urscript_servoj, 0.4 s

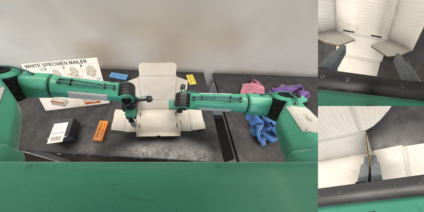R joints 64 34 -95 110 36 -76 85, 558 -112 861, 44 -1 -90, -1 -100 1, 2. L joints 82 38 -107 118 71 -73 -6, 467 134 906, 4 0 -100, -100 -1 -4, 101. Torso joints 718. Base. Head 0 55. Camera 126 0 1498, 57 0 -82, 0 -100 0
servoj([1.1193, 0.6021, -1.6599, 1.9115, 0.6345, -1.3284, 1.4751]) # right
rq_move(250) # right
servoj([1.4306, 0.6651, -1.8755, 2.0521, 1.2349, -1.2744, -0.1002]) # left
rq_move(20) # left
set_torso([0.718])
set_base([0.000, 0.000, 0.0000])
set_head([0.0015, 0.9609])

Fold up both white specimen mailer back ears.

servoj([1.1157, 0.6004, -1.6627, 1.9022, 0.6406, -1.3229, 1.4690]) # right
rq_move(255) # right
servoj([1.4313, 0.6443, -1.8733, 1.9596, 1.2641, -1.2502, -0.1720]) # left
set_base([0.000, 0.000, -0.0003])
set_head([0.0028, 0.9601])
